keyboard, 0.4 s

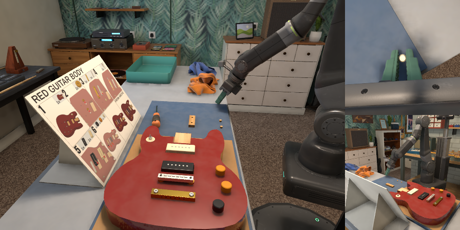R 214 427 955, -39 88 26, 55 0 84, 11. Camera 471, 0 47 88, 100 0 0

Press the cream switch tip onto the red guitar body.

> a30 r69 s37 q4 x11
